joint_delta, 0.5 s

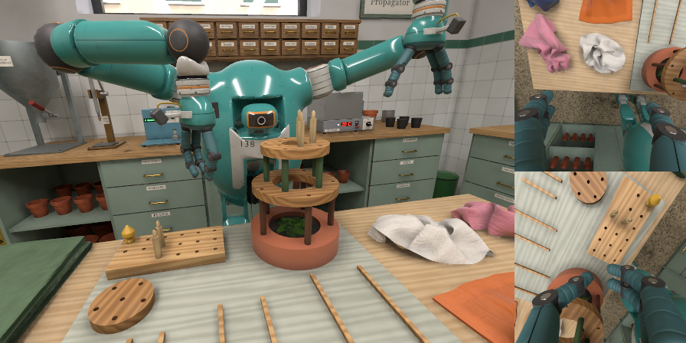R joints 99 67 -78 113 -76 86 36, 408 -176 1016, -3 0 -100, -86 -51 3, 19, tips 0 -19 146, 12 18 147, -12 17 146. L joints 98 92 -60 110 -66 106 -45, 370 337 1158, 0 0 -100, 0 -100 0, 126, tips 0 75 145, 12 -74 147, -12 -74 147. Torso joints 481. Base. Camera 900 -151 1160, -94 17 -30, 19 98 -4

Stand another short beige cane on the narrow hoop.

R385637477562417431355501t500500500i500501500m500501500 L499499499500499500499500 B500500500
